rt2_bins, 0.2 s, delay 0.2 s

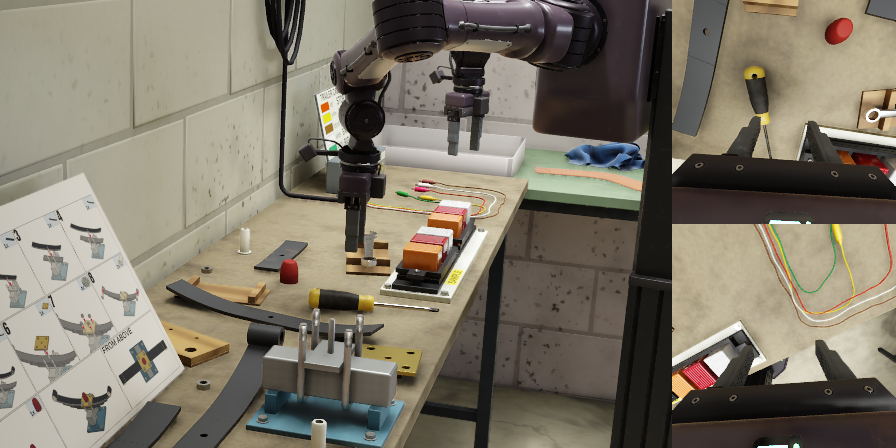R 392 -357 168, 0 0 -100, -23 -97 0, 79. L 367 273 110, 0 -1 -100, 25 -97 1, 58. Base. Camera -346 1937 609, 40 -88 -25, -91 -42 5

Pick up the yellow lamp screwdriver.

0 128 128 128 128 128 128 73 127 138 119 127 128 139 120 128 128 128
